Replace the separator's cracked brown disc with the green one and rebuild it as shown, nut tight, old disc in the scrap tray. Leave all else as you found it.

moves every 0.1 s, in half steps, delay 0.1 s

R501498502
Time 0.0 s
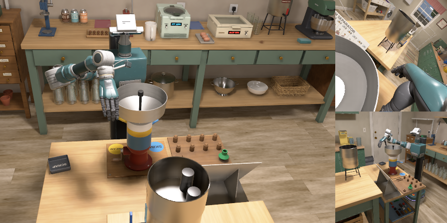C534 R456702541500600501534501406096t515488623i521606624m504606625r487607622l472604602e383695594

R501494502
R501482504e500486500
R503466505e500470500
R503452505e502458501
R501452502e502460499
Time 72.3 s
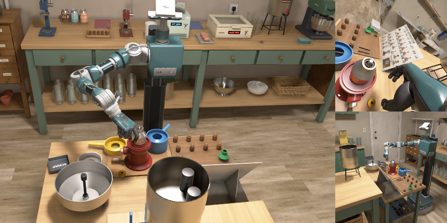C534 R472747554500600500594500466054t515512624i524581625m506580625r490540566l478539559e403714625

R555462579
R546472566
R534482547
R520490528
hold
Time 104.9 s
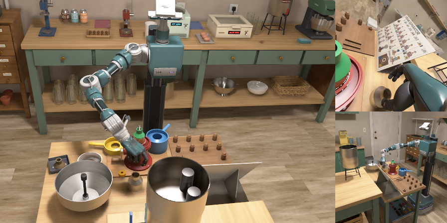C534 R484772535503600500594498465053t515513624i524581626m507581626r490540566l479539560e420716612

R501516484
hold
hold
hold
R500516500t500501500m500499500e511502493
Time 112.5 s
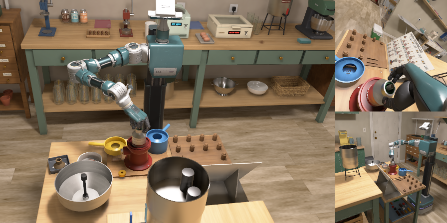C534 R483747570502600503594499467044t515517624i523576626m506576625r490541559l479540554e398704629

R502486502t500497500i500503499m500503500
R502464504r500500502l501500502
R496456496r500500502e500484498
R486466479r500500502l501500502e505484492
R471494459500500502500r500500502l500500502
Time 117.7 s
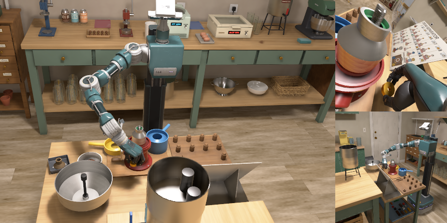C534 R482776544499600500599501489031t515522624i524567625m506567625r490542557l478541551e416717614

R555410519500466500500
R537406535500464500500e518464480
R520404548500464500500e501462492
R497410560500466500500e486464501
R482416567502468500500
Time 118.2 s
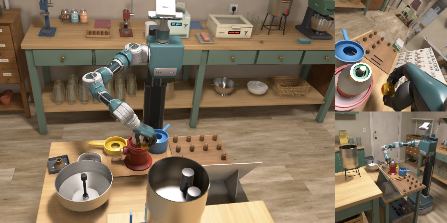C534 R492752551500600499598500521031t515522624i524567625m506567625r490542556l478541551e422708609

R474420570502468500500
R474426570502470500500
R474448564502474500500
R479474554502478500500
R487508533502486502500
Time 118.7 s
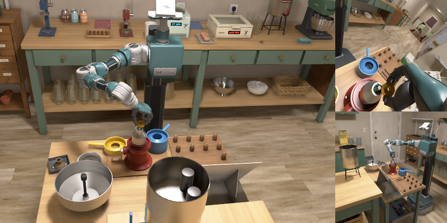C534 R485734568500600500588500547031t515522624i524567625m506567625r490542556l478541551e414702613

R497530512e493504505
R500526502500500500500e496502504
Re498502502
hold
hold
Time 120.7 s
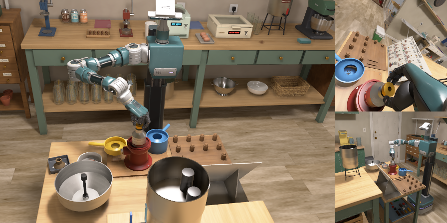C534 R484741571501600500596499472033t514520624i524568625m506568625r490542556l478541551e398701628

R502500502t501498500i500503500m500502500
R506500505t501495500i500507500m500507500r500500502l501500501
R523500514500494500500t500492500i500510500m500512500r500500504l501498503
R542498524500488500500t500495500m500510500r500501505l501499505
R549498516500486500500t500498500i499505500m500505500r500499506l500499503
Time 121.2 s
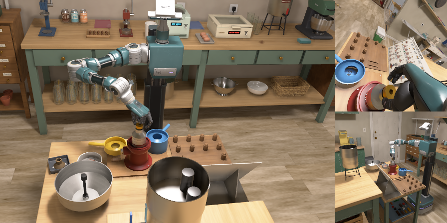C534 R487741573501600500597499475049t515513624i524577626m506578625r490542559l478540553e399701628

R544498502500486500500r500500504l500500502
R535500489500486500500t499505500l500500502
R528500480498486500500t496507500r500500502
R515500471498486500500t493508500
R501500468498486500500t489506500l501500502
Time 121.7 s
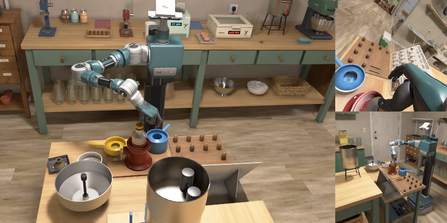C534 R496741572501600501599499487052t524513624i523580626m507580625r490541564l478539557e406703620

R485502471500486502500t487501500r500499501
R472502481500486502500t489495500r500499501
R464502497500486500500t492491500l500500501
R465502511500486500500t497489501l500500501
R472502526500486500500t501487501
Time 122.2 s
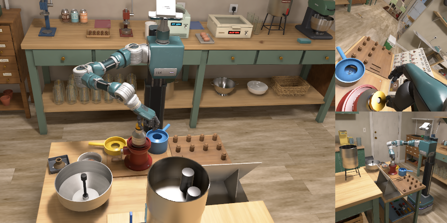C534 R492741567501600500600499500044t507521623i523580625m507580625r490540566l479539559e408704618

R481500534500486500500t506489501
R494500540500486500500t509493501
R508500541500486500500t511498501e493498507
R521500532500486502500t511503501e504498496
R530500521500486502500t509508501e513500487
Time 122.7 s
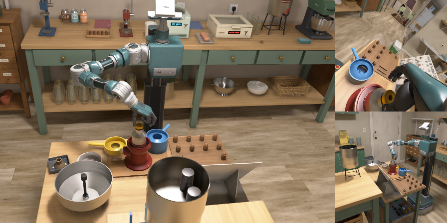C534 R488741575501600500599499513063t512502624i523580625m507580625r490540566l479539559e404704622

R536500507500486500500t506511500e522500478
R535500495500486500500t501514500e526506476
R524500482500486500500t496514500e528508476
R512500473500486500500t491511500e526502478
R497500470500486500500t489505500
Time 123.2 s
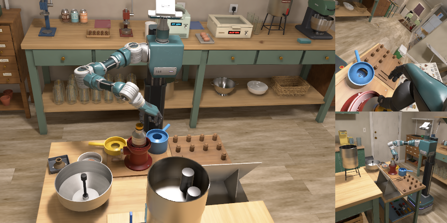C534 R496741575501600501597499525047t526518624i523580625m507580625r490540566l479539559e410704616

R482502472500486500500t489498500
R469502483500486500500t490493500
R464502497500486500500t492488501
R463502513498486500500t497484501
R468502525500486500500t502483501
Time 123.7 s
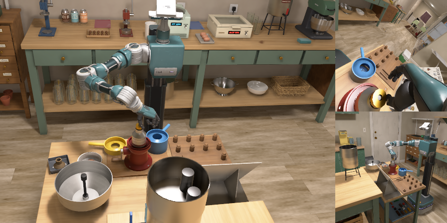C534 R491742570501600501593499537041t507524623i523580625m507580625r490540566l479539559e413704614

R477502536502486502500t508486501
R492500541500486502500t512494501
R511500539500486500500t513500502
R523500532500488500500t511505501
R532500519500486500500t506508501
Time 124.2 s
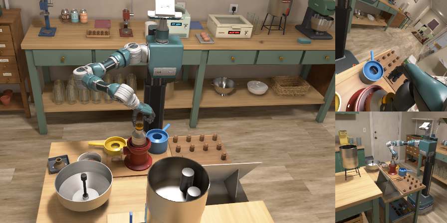C534 R488742578501600500587499549064t516502624i523580625m507580625r490540566l479539559e409705617

R534500507500486500500t502512500
R531500491500486500500t497513500
R524500478500486500500t491512500e532494475
R511500469500486500500t487508500
R495502467500484500500t485500501
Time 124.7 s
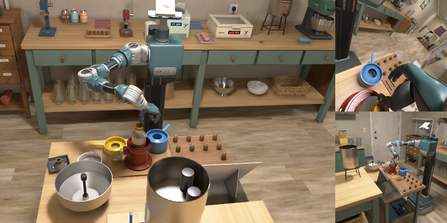C534 R495742578500600501581499559044t527521623i523580625m507580625r490540566l479539559e416705612

R478502474500484500500t487494501
R465502485500486500500t491489501
R449500489500486500500t495486501
R443500491500488500500t501486501
R460498496500492500500t506490501
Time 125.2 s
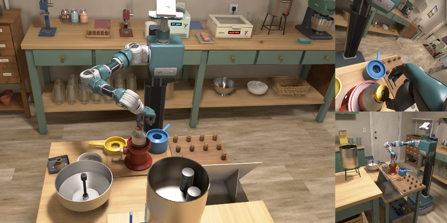C534 R487742571501600501572499569050t507515624i523580625m507580625r490540566l479539559e419705610

Rt506497500
Rt505502500
R504500502
R501500506
R500500528
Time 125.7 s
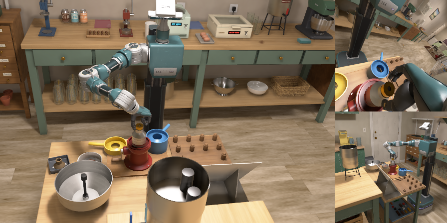C534 R484742571501600501570499571053t515512624i523580626m507580625r490540566l479539559e417705611

R504498549t500501500
R516498548
R529498537
R540500522t499505500e509496493
R543500508t496508500
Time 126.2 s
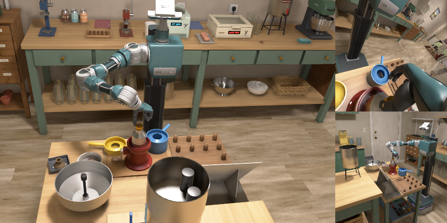C534 R486742580500600501571499571058t520507624i523580625m507580625r490540566l479539559e413706614

R541500494t493508500
R534498479t489509500
R523500466t484506500
R505502460t484497499
R485502469t488492499
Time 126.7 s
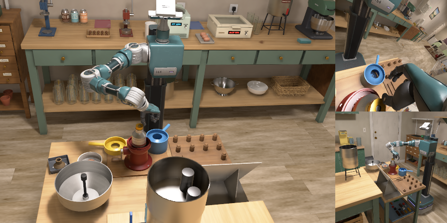C534 R494742577500600501571499571041t517524624i523580625m507580625r490540566l479539559e420705610

R472500481t493490500
R466498497t499492500
R471498511t503494501
R478500524t507496501
R487500533t510500501
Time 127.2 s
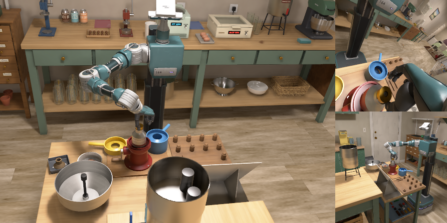C534 R487742574501600501570499571056t504509623i523580625m507580625r490540566l479539559e418705611

R501500538t512505502
R519500538t512510501
R534500527t507513501
R541500512t502516500e517500487
R541500494t497514500e524494482
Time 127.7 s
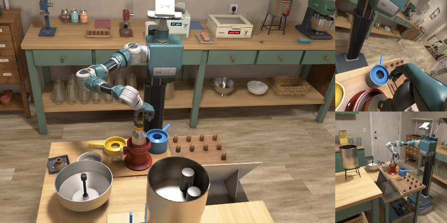C534 R488743581500600501571499571058t524508624i523580625m507580625r490540566l479539559e414706613

R536500477t494510500
R536500459t489503500
R527502446t489496500
R495502449t489493500
R459498466t497501500i500497500m500497500
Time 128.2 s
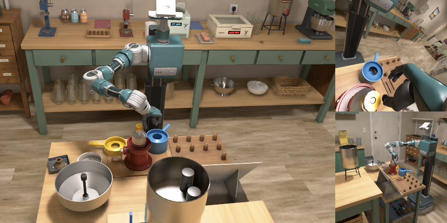C534 R496743572501600502571498571045t516520624i523580625m507580625r490540566l479539559e423705607

R438496494i500495500m500495500
R440496517m500495500
R466498519t501503500i500495500m500495500
R491498509t501499500i500495500m500495500
Rt501498500i500495500m500495500
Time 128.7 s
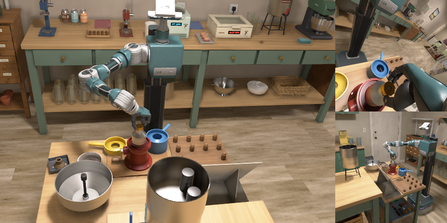C534 R483742571501600501571498571038t514521624i523574626m506574625r490540566l479539559e417705611

Ri500495500m500495500
Ri500495500m500495500
Ri500494500m500495500
Ri500500499m500498500
Rt501516497i499492497m500493497r500500499l500500499
Rt503533491i498484495m499486494r500500497l500500497
Rt505543482i497477492m499480490l501500497
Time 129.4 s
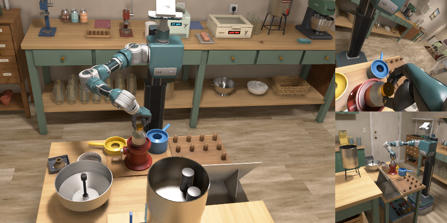C534 R484742571501600501570499571033t515520624i524568625m506568625r490540566l479539559e418705611

Rt504541483r500500497
Rt505542482i497476491m499478490r500500497l501501498
R502498504500520500500i497475491l500500498
R502498504498556500500t504541482r500500497l500500498e457494530
R502500504498582500500t505542482m500480491r500500497l500500498
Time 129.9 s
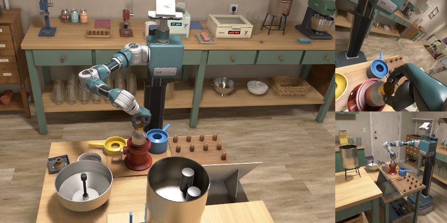C534 R484742571501600501574499567028t515523624i525567625m505566625r490540561l479540555e416705612

R500500504500590498500
R502498502500590498500i495477492r500501498l500501498
R502498502500590500500
R502498502500590498500e455484550
R502498502498590498500t508542482i497476491r499501499l500501499
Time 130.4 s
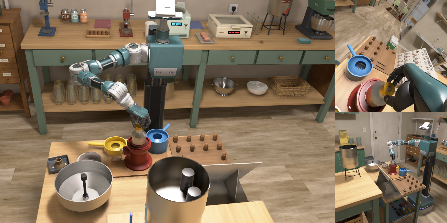C534 R484743571500600501600500494028t512523624i524567625m503566625r491541558l479540552e401704625

R502498502498590500500
R504498504500588500500
R504498504500588498500r500501499l500501499
R504498504500590498500
R504498504500592500500e523496468
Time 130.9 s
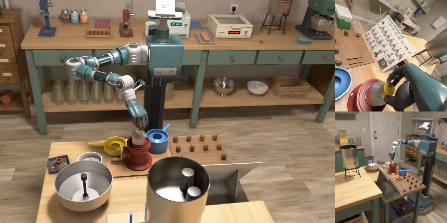C534 R484743571501600500563499423028t511524624i524567626m503566625r490542557l478542551e396701631

R504498504500592500500
R504498502500592500500t513541482i496476491m502478490r500501499
R502498502500592500500
R502498504500576502500t518541482m500477489
R501498506502542502500t521541482
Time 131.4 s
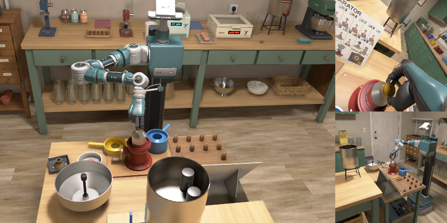C534 R484743570501600498486499401026t503525623i526564625m508568625r490543556l478542551e407701619

Rt525541482i494479491
hold
R497498506502504502500t526541481m501475488
R499498506502514502500
R501498506502536502500t525542480i496477490e532494475
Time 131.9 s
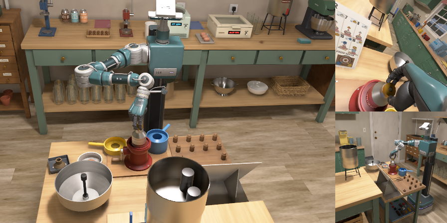C534 R484743570501600498469498405026t504525623i525565625m506568626r490543556l478542551e411702616

R508500505502542500500e539490471
R508498505502526502500t523542480i495475489e519492484
Rm492474487e509494493
hold
R505498507502504500500
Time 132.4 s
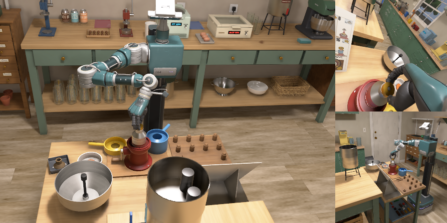C534 R483743570500600498450498413026t504526623i526565625m513568625r490543556l478542551e415700612

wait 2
Rt516524493i496486495m494483493
Rt502502500i500499500m499498500
Rt500499500i500501500m500501500
Rt502498500i500501500m501501500
R504500504t502498500i500501499m501500499
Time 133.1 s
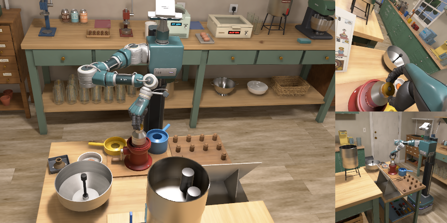C534 R484742571500600498449498414029t502525622i526567626m513571626r490543556l478542551e416700612

Rt501497500i500501499m501500499
Rt505493501i499507500m499505499r500499502l500499501
Rt507492501i499511500m497508499r500498506l501497503
Rt508494501m494507499r500499504l501498506
Rt506498501i498504500m495502500r500499503l500499504
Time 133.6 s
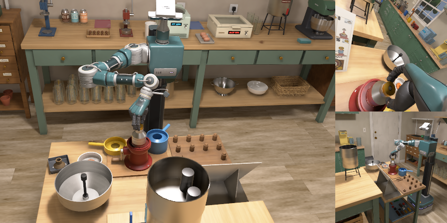C534 R484743571500600499449499414042t508518623i526574625m512577625r490542558l478541552e416700611

R502488502t504498501i498502500m496501500r500499505l500500502
R502468502m498500500l500500502e498472500
R504446504500498500500t502495500i499505500m499504500r500500505e498448504
R506430505500494500500t501495500i500505500m500505500r500500502e498444504
R511444507500486500500l500500502
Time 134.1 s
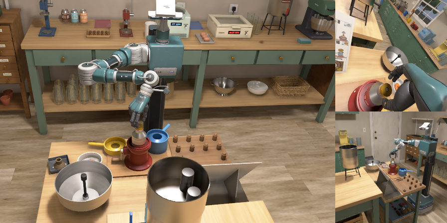C534 R484736571500600499449499414052t514514624i524580625m507580625r490540565l478540557e416694611

R519482510500476500500
R525514510500466502500
R529528513500464502500
R529528513500464500500l501499501
R527528512500464500500
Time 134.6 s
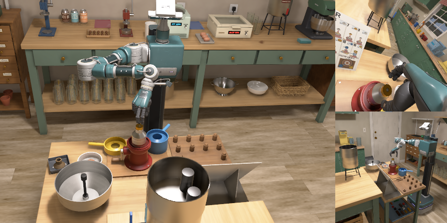C534 R489733573499600499471499404060t515510624i524584625m507585625r490540566l478540559e415692612

R527528512500464500500
R527526512500464500500
R527526512500464500500e485508511
R527526512500464500500
R527526514500464500500
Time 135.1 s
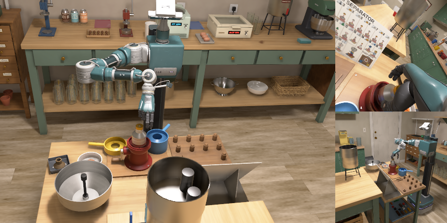C534 R496741576499600499504499400060t515509624i524584625m507585625r490540566l479539560e412695614

R525526514500464500500
R523528516500464500500
R521526518498464500500
R518528520500464500500
R516526520500464500500
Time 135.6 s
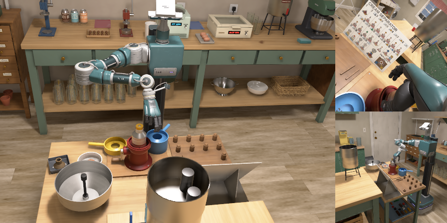C534 R502748579499600499537499407060t515509624i524584625m507585625r490540566l479539560e410699616

R516526522500464500500
R514526523500464500500
R512528523500464500500e485504513
R510528525500464500500e485502513
R508526527500464500500e487506513
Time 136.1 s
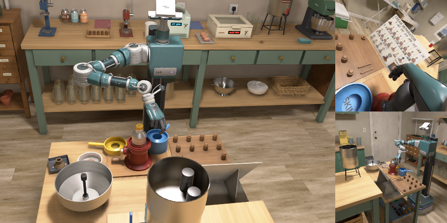C534 R505756584500600499566500425060t515509624i524584625m507585625r490540566l479539560e408702618

R505528529500464500500e491506511
R505528529500464500500
R504528528500464500500
R504528528500464500500
R503526530500464500500
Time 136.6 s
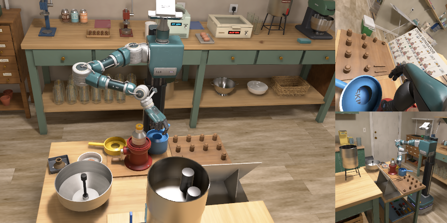C534 R507763591500600499587500451060t515509624i524584625m507585625r490540566l479539560e405703621

R503526530500464500500
R503526530500464500500
R505528529502466502500
R505526529500466502500
R504522524500470500500
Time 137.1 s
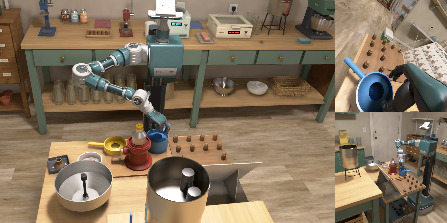C534 R507770599500600500598500482060t515509624i524584625m507585625r490540566l479539560e405705621

R502516518500478500500
R503510512500486500500
hold
hold
hold
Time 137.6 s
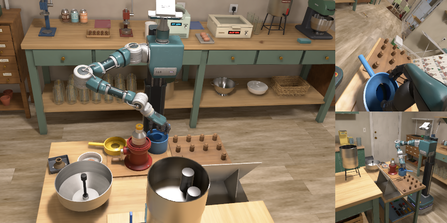C534 R507774603500600500600500500060t515509624i524584625m507585625r490540566l479539560e407706620

Rt500499500i500502500
Rt500489500i500513498m499507499r500500504
Rt498474497i499529493m499522496r499505523l500499512
Rt499464489i498539485m498534490r496538547l497516538
Rt501466483i497529487m498533488r495579538l492557542
Rt501478485i498519488m498526487r497584515l490584513
Rr501555494l492571487
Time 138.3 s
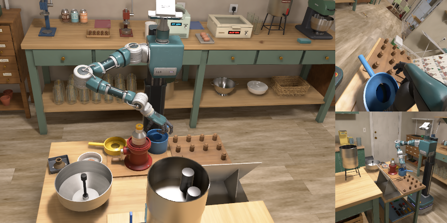C534 R507774603500600500600500500096t514475616i522622613m505616617r486572613l476553598e407706620

Rt501494494r502517493l497535478
Rt501498497r501507495l500510489
R500510504t500505504i500495504m500495504r501497503l503497503
R498528502t500504505r500498503
R496542502t500504504i500495504m500495504l501497503e500508500
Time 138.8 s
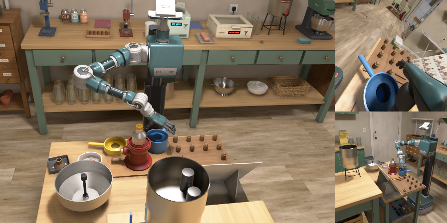C534 R507775603500600500600500500096t515465607i521629608m504629609r487628606l470622587e407707620

R498542502t500504503i500496503m500496503r500498502e504510498
R500532502i500496504m500495504r500495504l500497503
R502518502t500503502i500496503l500494505
R502508502t500503502i500496504m500495504r500495504
Rt500503502i500494504m500495504r500495504l500495504
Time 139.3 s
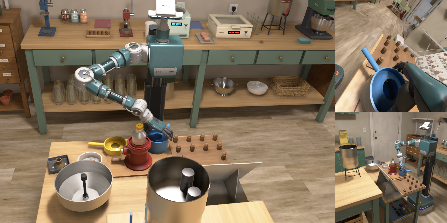C534 R507784603500600500600500500096t515471613i521621614m504621616r487621613l472615595e408709620

Rt500503502m500495504r500495503l500495504
Rt500504502i500493504m500495503r500494504l500495504
Rt500504503i500495503m500494503r500494503
Rt500501501i501500500m500495503r500495503l500494504
Rt500498499i500501499m500498501r500495503
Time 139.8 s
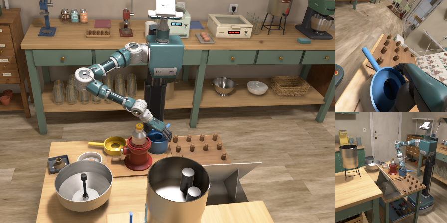C534 R507784603500600500600500500096t515476616i521615619m504614621r487613618l472607601e408710620

Rt500505501i500497501m500500499r500497502l500501500
Rt500510504i500494503m500499499
Rt500514505i500492503m500498500
Rt500510504i500492503m500496501r500497501
Rt499507502m500495501r500495501
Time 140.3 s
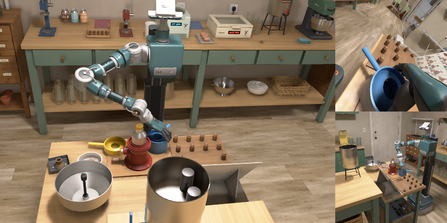C534 R507784603500600500600500500096t516480618i521615619m504614621r487610620l472604602e408710620

Rt498506502i499490504
hold
hold
R500490502
R500478502t497506502m501494502r501496501
R502470502
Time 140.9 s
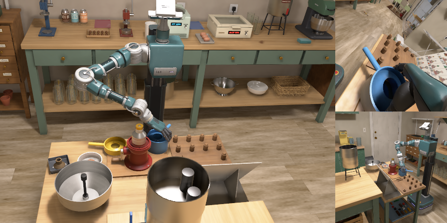C534 R506784603500600500600500500096t516480619i521615619m503614621r487609620l472605602e408709620

R504472502
R504480502
Rt497506501m501495501r501497501
hold
hold
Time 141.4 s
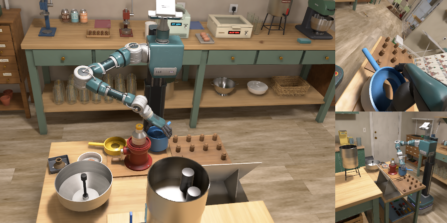C534 R507778603500600500600500500096t515479619i521614619m504613621r487609620l472605602e407707620

hold
hold
R502476502
R502452502
R502426502t498505501r500496501
